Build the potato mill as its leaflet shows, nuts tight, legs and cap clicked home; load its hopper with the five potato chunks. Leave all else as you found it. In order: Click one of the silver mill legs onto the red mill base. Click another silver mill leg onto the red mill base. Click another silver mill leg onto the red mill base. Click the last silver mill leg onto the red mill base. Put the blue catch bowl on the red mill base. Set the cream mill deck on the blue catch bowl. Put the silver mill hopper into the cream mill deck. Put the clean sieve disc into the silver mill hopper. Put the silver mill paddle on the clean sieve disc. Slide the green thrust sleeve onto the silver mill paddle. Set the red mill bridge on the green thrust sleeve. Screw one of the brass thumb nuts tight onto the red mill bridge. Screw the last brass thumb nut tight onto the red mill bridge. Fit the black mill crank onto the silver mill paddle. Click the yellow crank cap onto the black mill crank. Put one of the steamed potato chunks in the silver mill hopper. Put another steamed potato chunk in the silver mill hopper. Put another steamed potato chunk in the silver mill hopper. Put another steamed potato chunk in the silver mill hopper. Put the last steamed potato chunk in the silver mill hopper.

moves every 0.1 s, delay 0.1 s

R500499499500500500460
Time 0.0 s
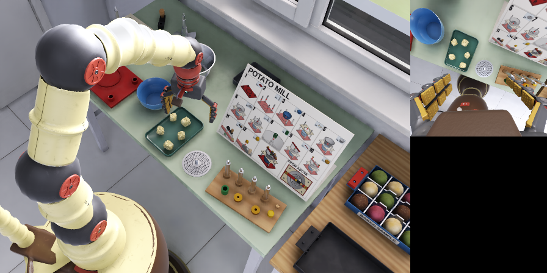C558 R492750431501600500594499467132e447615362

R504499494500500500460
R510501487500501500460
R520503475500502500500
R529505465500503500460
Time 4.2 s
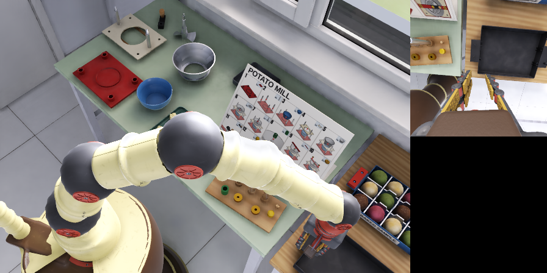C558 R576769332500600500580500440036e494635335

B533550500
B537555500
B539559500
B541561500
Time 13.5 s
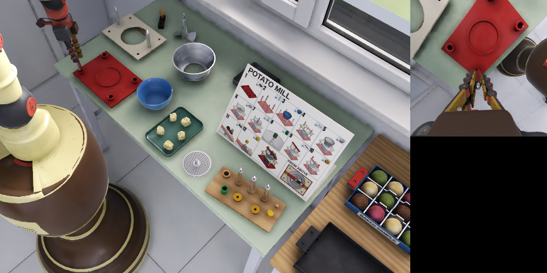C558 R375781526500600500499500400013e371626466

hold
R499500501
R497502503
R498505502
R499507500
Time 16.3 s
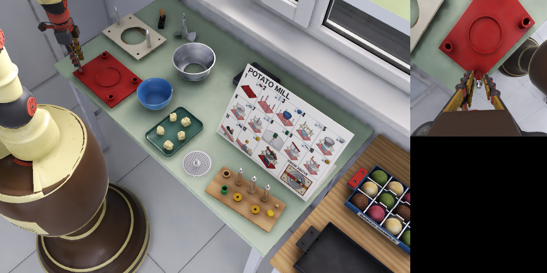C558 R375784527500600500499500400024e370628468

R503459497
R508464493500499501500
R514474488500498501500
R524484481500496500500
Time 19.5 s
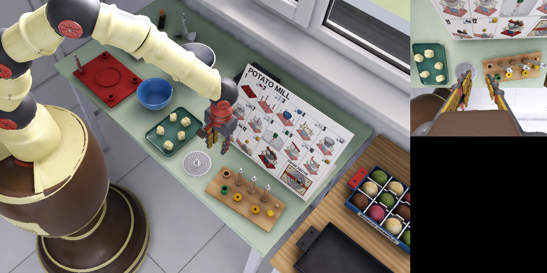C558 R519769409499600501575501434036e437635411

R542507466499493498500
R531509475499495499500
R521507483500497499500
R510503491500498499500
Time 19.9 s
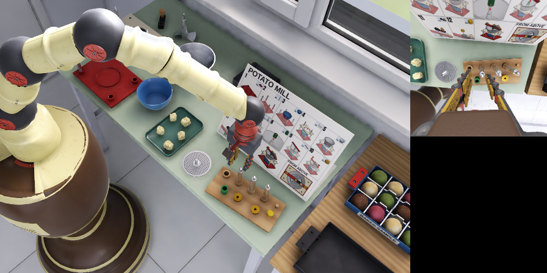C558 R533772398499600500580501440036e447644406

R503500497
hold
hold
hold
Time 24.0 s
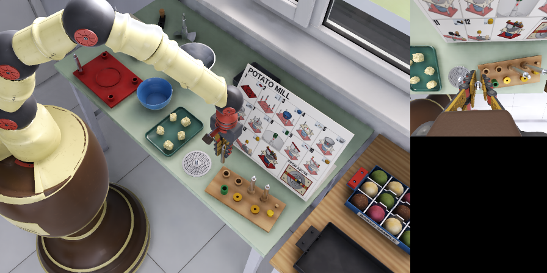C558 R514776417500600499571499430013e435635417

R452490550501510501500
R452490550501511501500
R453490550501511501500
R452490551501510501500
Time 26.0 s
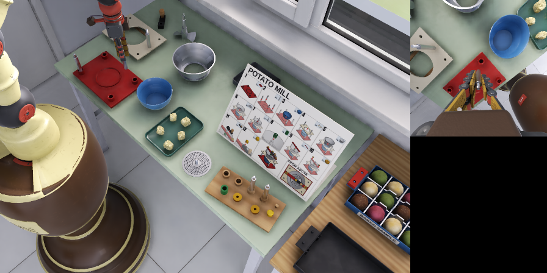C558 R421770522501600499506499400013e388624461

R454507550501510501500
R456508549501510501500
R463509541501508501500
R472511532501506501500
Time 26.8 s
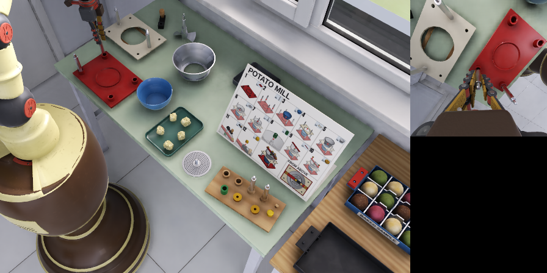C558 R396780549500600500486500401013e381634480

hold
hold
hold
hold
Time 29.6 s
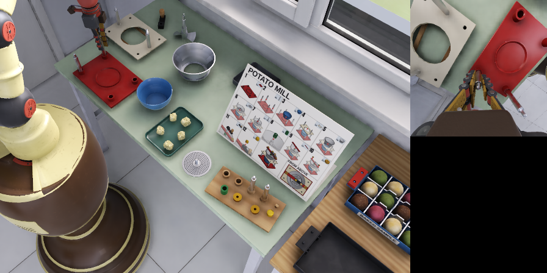C558 R397787549500600499486500401013e382638483

hold
hold
hold
hold
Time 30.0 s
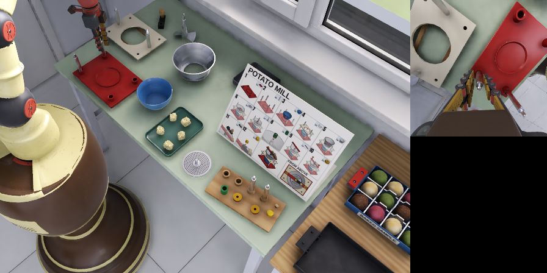C558 R397787549500600500486500401024e382638483

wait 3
R500489499
R500478499501500500511
R501464499
R503459496
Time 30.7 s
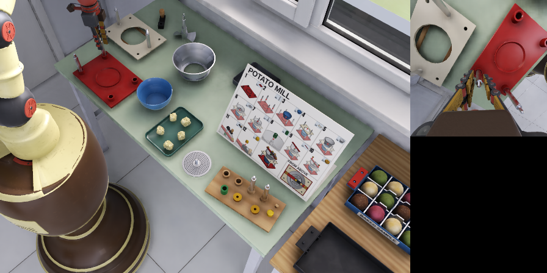C558 R397782549500600500486500401025e381633479

R507464492500499501500
R512474487499497501500
R520484479499495500500
R528489471499494500500
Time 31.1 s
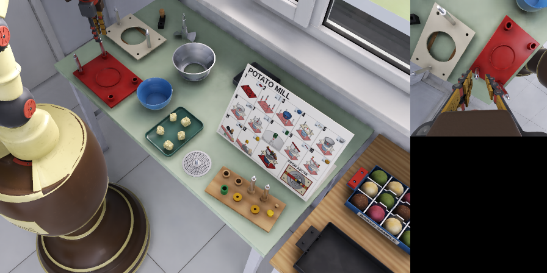C558 R400769545500600501489501401035e382627470

R536494460500493500500
R543496454500492500500
R546498450500491500500
R546499451499490500500
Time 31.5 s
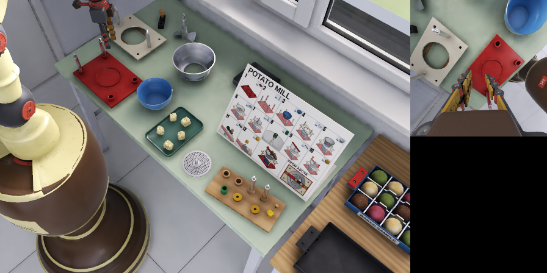C558 R415767529500600501499501400036e387623460

R546500451499490499500
R546500451499490499500
R546499450500491499500
R546498450500491499500
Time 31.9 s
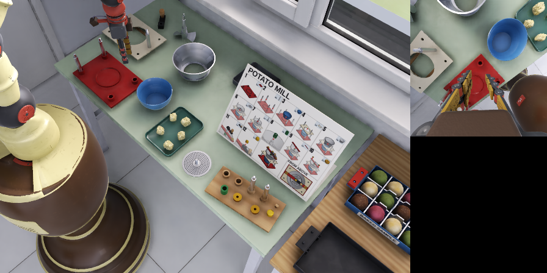C558 R433768510499600501513501401036e394621450

R546499450499490499500
R546499451499490499500
R546500451499490499500
R546499451499491499500
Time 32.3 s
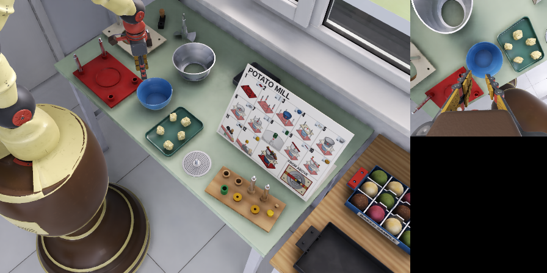C558 R451768490499600501526502403036e401620442

R545499450499491499500
R546499451499491499500
R546500451499490498500
R546499451499490498500
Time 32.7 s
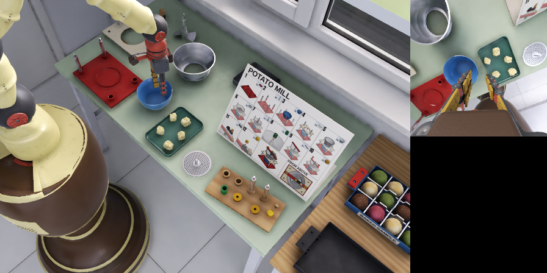C558 R470768470499600501538502408035e409622435

R545499451499490499500
R546499451499490499500
R546499451499490499500
R546499451499491498500
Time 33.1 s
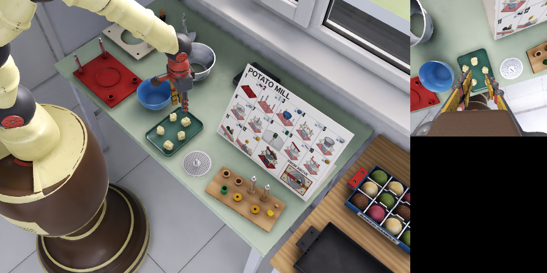C558 R488768450499600501551502414036e419625428

R545499451499491499500
R546499452499491499500
R547499451499490499500
R546499451499490498500
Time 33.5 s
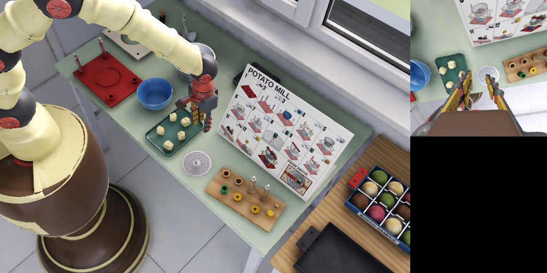C558 R506768430499600501561502421036e430631420

R546499451499490498500
R546499451499491499500
R546500451499491499500
R545501452499490499500
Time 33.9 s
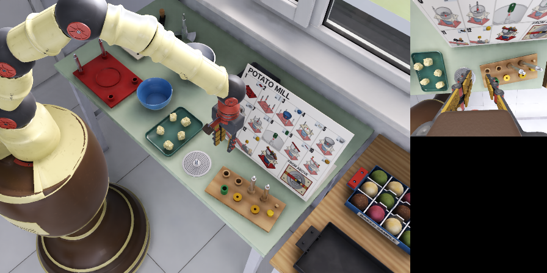C558 R524768410499600501571501430035e442639411

R541504456499491499500
R536507461499492499500
R527508471500494498500
R518506480500496498500
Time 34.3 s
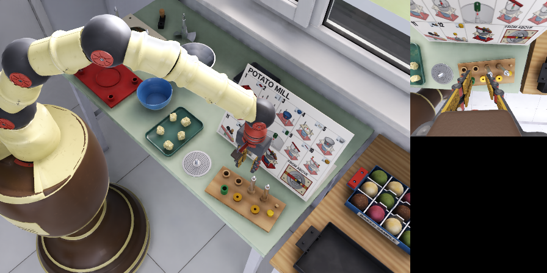C558 R540771393499600500579501439035e452649403

R508503491
R502500497
hold
hold
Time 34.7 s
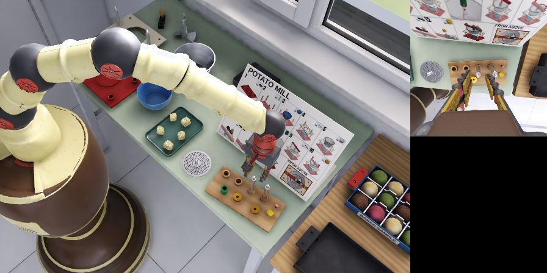C558 R544773389500600500581500441036e453651402

hold
hold
R498499500
R497498500
hold
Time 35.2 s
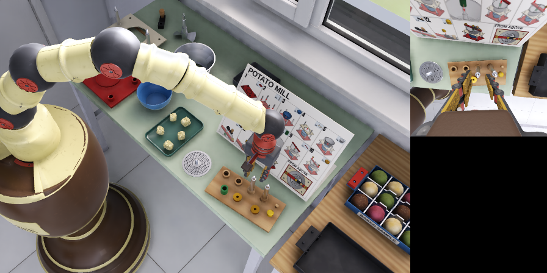C558 R543773389500600500581500441036e453651402

hold
hold
R499508499
R499518499
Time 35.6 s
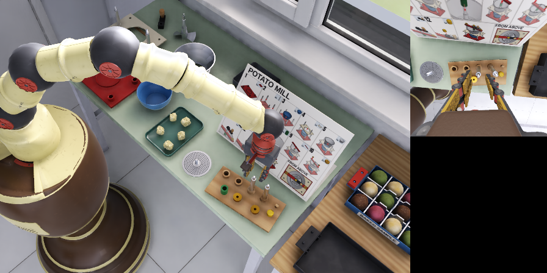C558 R543773389500600500581500441036e453651402

R498528500
R499528500
R498526500
R498520499
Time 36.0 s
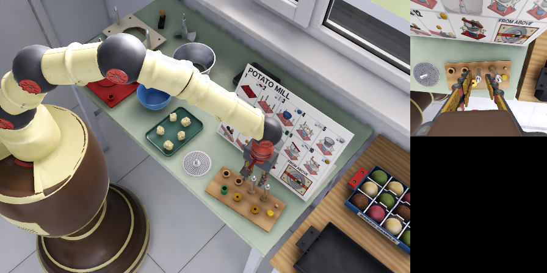C558 R543784389500600500581500441036e457657401

R498511499
R498504500
R499498500
R499498500500500500473
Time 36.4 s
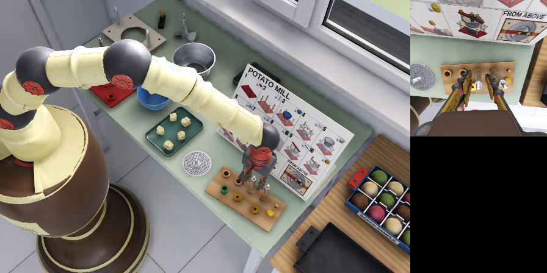C558 R543789389500600500581500441036e458659401

hold
hold
hold
hold
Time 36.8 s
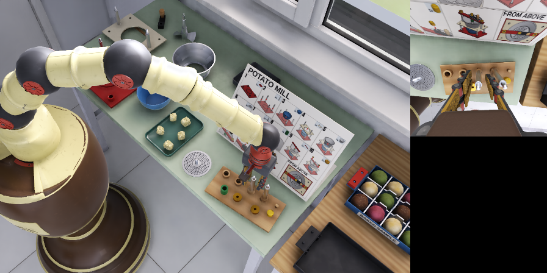C558 R543789389500600500581500441035e458659401

hold
hold
hold
hold
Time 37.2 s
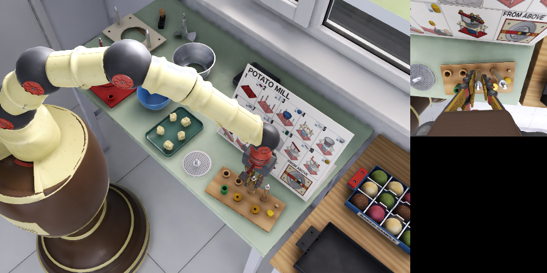C558 R543789389500600500581500441014e458659401

hold
hold
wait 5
R498497499
hold
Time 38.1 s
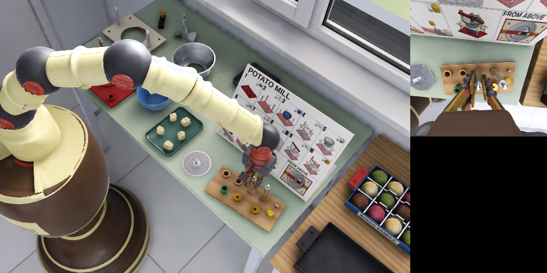C558 R543789389500600500581500441013e458659401

hold
R499498500
hold
hold
R498488500
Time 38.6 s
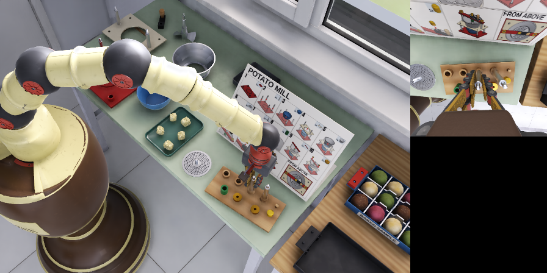C558 R543789389500600500581500441013e458659401

R496479501
R491473506500502500500
R483477511500505500500
R476482517500507500500
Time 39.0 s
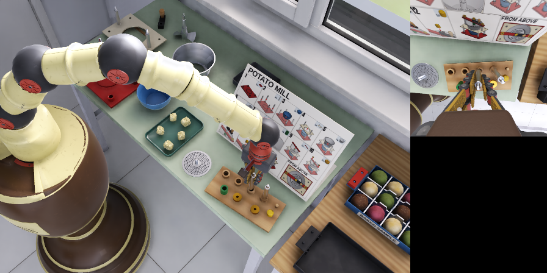C558 R541782391500600500580500439013e453652403

R470487521500508501500
R461491528500511501500
R453493534500513501500
R447493538500515501500
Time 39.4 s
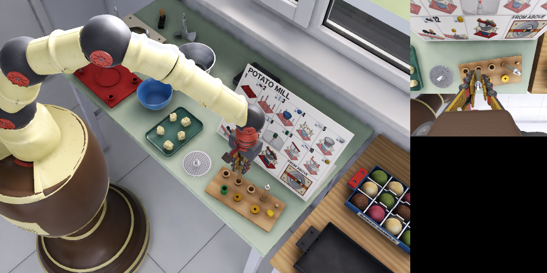C558 R528777401500600500571499429013e444642409

R445493539500516501500
R445495539501516501500
R445496539501516501500
R445497539501515501500
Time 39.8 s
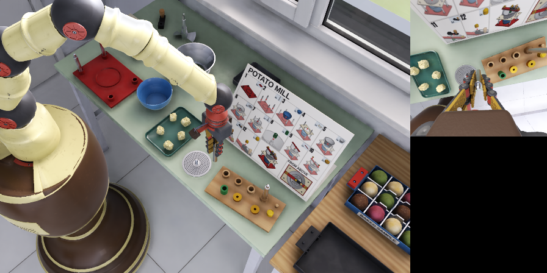C558 R510776415501600499556499417013e434634415

R445497540500515501500
R445498540500515501500
R445498540501516501500
R446498539501516501500
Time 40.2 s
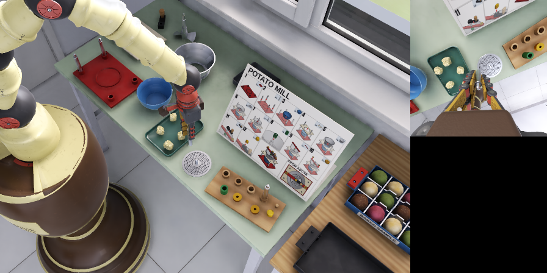C558 R485776434501600499535499406013e417625424

R446498539501516501500
R445498539501516501500
R446497540501516501500
R445498540501515501500
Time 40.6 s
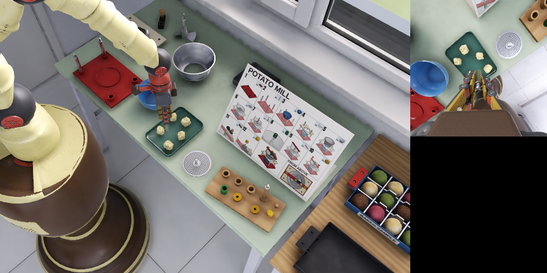C558 R464775450501600499513499401013e405621430

R446498540501515501500
R446498539501516501500
R446497540501516501500
R446498540501516501500
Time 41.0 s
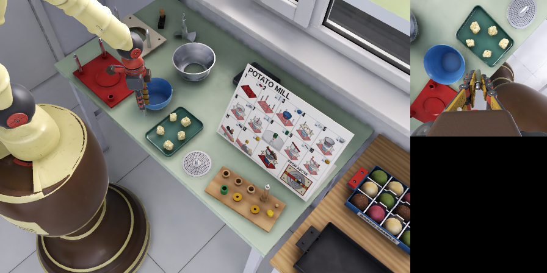C558 R443775466501600499491499400013e394619435

R446498540501515501500
R447498539501515501500
R450499536502514502500
R459502530502512502500
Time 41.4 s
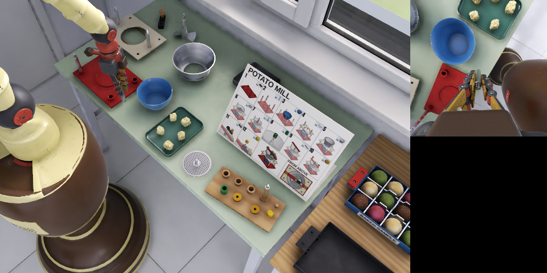C558 R421775483502600498470499404013e385618440

R469505523501509502500
R482511514501506501500
R491514507501503501500
R498511502
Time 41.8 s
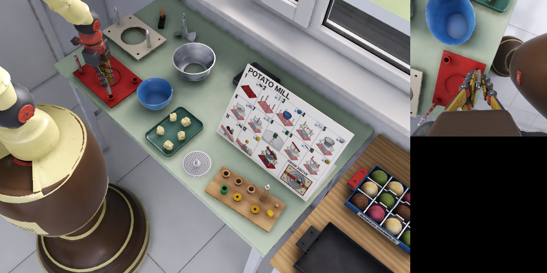C558 R410777491501600499460499408013e384619444

hold
hold
hold
hold
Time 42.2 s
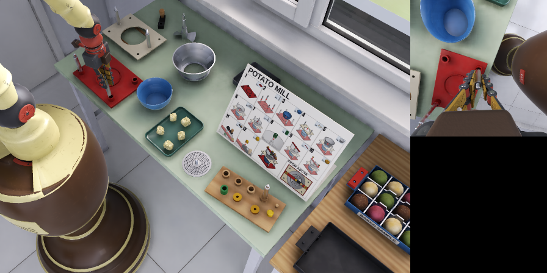C558 R410781492500600500459500409013e385621446

hold
R501500499
hold
R501499499
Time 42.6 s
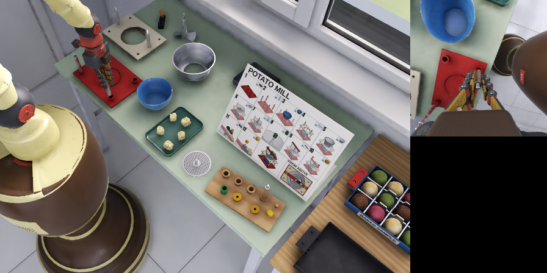C558 R410781492500600500460500409013e385621447

hold
hold
R500497498501500499500
R500496497502500498500
R500500497
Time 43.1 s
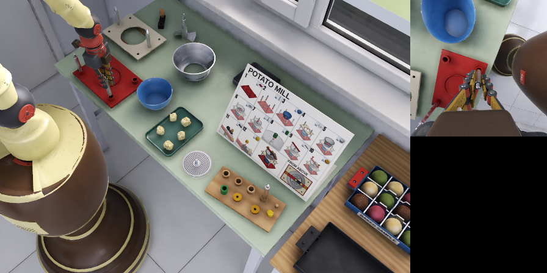C558 R410780491501600501460501409013e384620446

R500505498
R501509499
R501509500501500500500
R500508499
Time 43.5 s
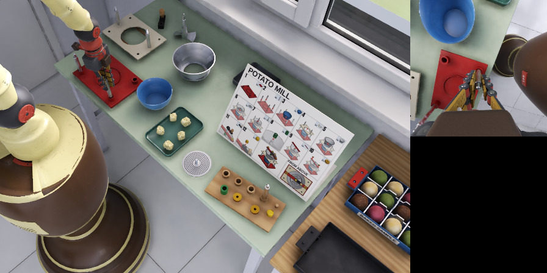C558 R410784491502600502460502409013e386622448

R500507499
R500505499
hold
hold
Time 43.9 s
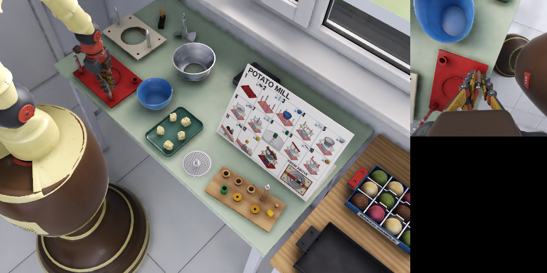C558 R410786491502600502460503409013e387623450

hold
hold
R501500500
hold
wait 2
